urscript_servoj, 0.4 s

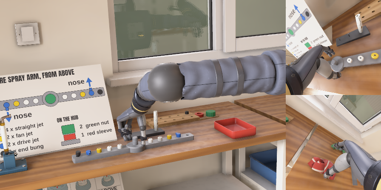R joints 87 40 -62 108 -118 98 -122, 559 -155 1051, 0 0 -100, 100 0 0, 96, tips 15 -12 123, 21 106 124, 4 106 125, -13 107 122, -28 104 102. L joints 76 93 -91 98 60 -47 50, 469 587 837, 0 0 -100, -87 -50 0, 70, tips 15 -4 124, 24 -89 126, 7 -89 125, -10 -40 66, -22 -39 59. Torso joints 615. Base. Camera -806 761 1314, 96 -16 -24, -18 -98 -6
servoj([1.5229, 0.6969, -1.0870, 1.8817, -2.0631, 1.7162, -2.1227]) # right
rq_move(0) # right
set_thumb([0.015, -0.012, 0.123]) # right
set_index([0.021, 0.106, 0.124]) # right
set_middle([0.004, 0.106, 0.125]) # right
set_ring([-0.013, 0.107, 0.122]) # right
set_little([-0.028, 0.104, 0.102]) # right
servoj([1.3221, 1.6273, -1.5895, 1.7189, 1.0483, -0.8204, 0.8694]) # left
rq_move(69) # left
set_thumb([0.015, -0.004, 0.124]) # left
set_index([0.024, -0.089, 0.126]) # left
set_middle([0.007, -0.089, 0.125]) # left
set_ring([-0.010, -0.040, 0.066]) # left
set_little([-0.022, -0.039, 0.059]) # left
set_torso([0.615])
set_base([0.000, 0.000, 0.0000])

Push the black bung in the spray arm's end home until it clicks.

servoj([1.5234, 0.6953, -1.0876, 1.8807, -2.0636, 1.7167, -2.1224]) # right
servoj([1.3602, 1.6538, -1.4945, 1.6507, 1.0936, -0.9715, 0.8757]) # left
rq_move(84) # left
set_thumb([0.015, -0.008, 0.124]) # left
set_index([0.024, -0.085, 0.125]) # left
set_middle([0.007, -0.085, 0.125]) # left
set_little([-0.021, -0.039, 0.059]) # left
set_base([0.000, 0.000, 0.0003])
